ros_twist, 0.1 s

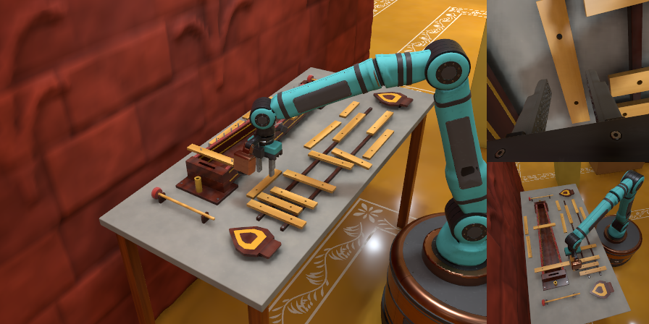R 762 -18 817, 0 0 -100, -86 51 0, 40. Base. Camera 643 1367 1800, 11 -82 -56, -99 -10 -5

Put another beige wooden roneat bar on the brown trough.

twist: {linear: {x: 0.024, y: 0.038, z: -0.114}, angular: {x: 0.00, y: 0.00, z: 0.00}}
gripper: {position: 0.040}
cmd_vel: {linear: {x: 0.000, y: 0.000}, angular: {z: 0.00}}
